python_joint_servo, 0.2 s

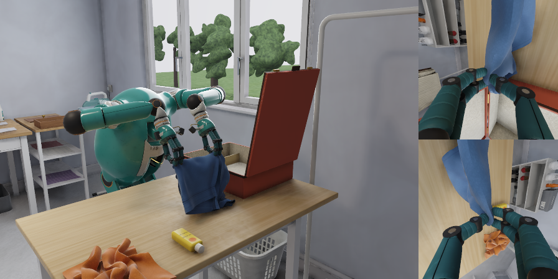R joints 77 88 -42 122 -111 87 -109, 528 -332 217, 51 -15 -85, 81 -23 53, 2, tips 0 -7 144, 12 13 145, -12 11 146. L joints 120 21 -76 75 -111 77 -112, 587 -146 218, 53 -14 -84, -81 24 -54, 0, tips 0 9 144, 12 -9 146, -12 -6 147. Torso joints 425. Base. Camera 1335 -1296 624, -54 80 -25, 83 56 -1
right.servo_j([1.351, 1.528, -0.725, 2.133, -1.935, 1.510, -1.909])
right.gripper.move(0.002)
right.move_thumb(0.000, -0.007, 0.144)
right.move_index(0.012, 0.013, 0.145)
right.move_middle(-0.012, 0.011, 0.146)
left.servo_j([2.103, 0.360, -1.334, 1.312, -1.937, 1.351, -1.959])
left.gripper.move(0.000)
left.move_thumb(0.000, 0.009, 0.144)
left.move_index(0.012, -0.009, 0.146)
left.move_middle(-0.012, -0.006, 0.147)
torso.move(0.425)
base.move(0.000, 0.000, 0.000)

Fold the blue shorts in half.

right.servo_j([1.380, 1.528, -0.711, 2.106, -1.946, 1.513, -1.944])
right.gripper.move(0.000)
right.move_thumb(0.000, 0.017, 0.129)
right.move_index(0.012, -0.004, 0.137)
right.move_middle(-0.012, -0.010, 0.136)
left.servo_j([2.134, 0.357, -1.331, 1.292, -1.959, 1.345, -1.956])
left.move_thumb(0.000, -0.016, 0.129)
left.move_index(0.012, 0.011, 0.135)
left.move_middle(-0.012, 0.016, 0.135)
